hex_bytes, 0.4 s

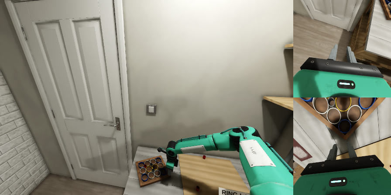R 168 752 510, 0 100 0, 40 0 92, 34. L -328 741 175, -1 73 68, 100 1 1, 30. Base. Camera 1604, 0 35 94, 100 0 0

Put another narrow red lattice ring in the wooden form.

35681482D7F77F08B7B14801804800800800800BA6800800800
